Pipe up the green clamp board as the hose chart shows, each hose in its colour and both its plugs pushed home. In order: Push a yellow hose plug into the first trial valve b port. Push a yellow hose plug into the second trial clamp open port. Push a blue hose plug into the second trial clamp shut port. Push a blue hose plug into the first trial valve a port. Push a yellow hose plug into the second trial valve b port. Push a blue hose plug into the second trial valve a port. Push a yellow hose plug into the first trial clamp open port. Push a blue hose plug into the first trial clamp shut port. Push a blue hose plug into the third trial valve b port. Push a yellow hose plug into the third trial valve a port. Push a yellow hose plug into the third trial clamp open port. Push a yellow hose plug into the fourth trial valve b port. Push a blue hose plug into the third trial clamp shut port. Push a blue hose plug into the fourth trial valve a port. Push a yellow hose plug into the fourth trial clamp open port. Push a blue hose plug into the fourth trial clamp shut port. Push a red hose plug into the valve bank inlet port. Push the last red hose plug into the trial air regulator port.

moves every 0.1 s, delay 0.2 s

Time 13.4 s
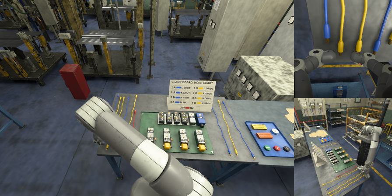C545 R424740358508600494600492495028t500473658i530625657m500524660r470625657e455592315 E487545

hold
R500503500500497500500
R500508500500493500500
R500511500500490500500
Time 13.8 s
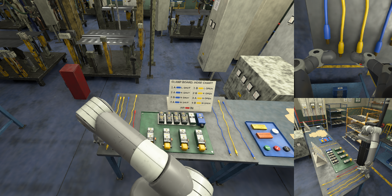C545 R423740358508600495600492497028t500473658i530625657m500524660r470625657e455592316 E487545

R500512501500489500500
R500512500500489500500
R500511500500490500500
R500508501500493500500
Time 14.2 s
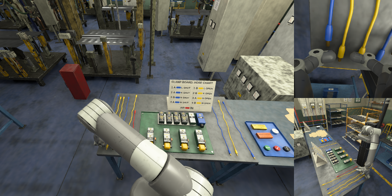C545 R423746358509600496599492513028t500473658i530625657m500524660r470625657e455596317 E487545

R500506500500495500500
R500503500
hold
hold
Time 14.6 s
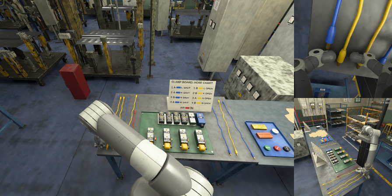C545 R423748359509600496597492521027t500474658i530625657m500524660r470625657e455599318 E487545

hold
Rt500503500m500495500
hold
Rt500503500m500495500
Rt500503500m500495500
